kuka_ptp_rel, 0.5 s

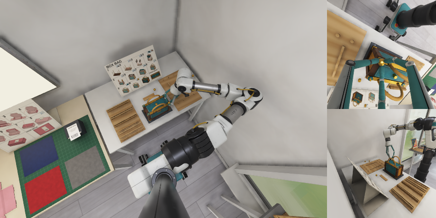R joints 24 81 -34 135 89 -75 -40, 382 -287 150, 0 31 -95, 3 95 31, 16, tips 0 -15 199, 12 8 200, -11 8 199. Torso joints 432. Base. Camera 29 -38 1125, 31 -18 -93, -50 -87 0

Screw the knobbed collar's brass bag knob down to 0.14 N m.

PTP_REL {A1 -0.38, A2 0.22, A3 0.35, A4 0.09, A5 0.23, A6 0.27, A7 55.83}
GRIP(0.5)
SET_thumb({thumb_x 0.0, thumb_y 1.8, thumb_z -0.6})
SET_index({index_x -3.2, index_y -2.0, index_z -1.4})
SET_middle({middle_x 1.1, middle_y -1.5, middle_z -0.2})
